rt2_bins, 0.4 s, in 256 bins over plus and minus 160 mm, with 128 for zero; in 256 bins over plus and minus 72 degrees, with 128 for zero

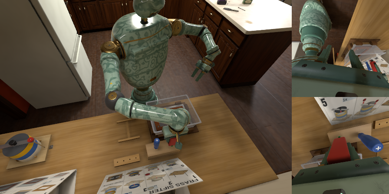R 580 -224 155, 1 -1 -100, -42 -91 1, 42. L 341 249 136, -2 -55 -83, 87 -42 26, 57. Base. Camera 721 -485 854, -50 36 -78, 61 79 -2

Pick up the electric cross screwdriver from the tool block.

0 128 128 169 128 128 128 182 128 128 128 128 128 128 123 128 128 128
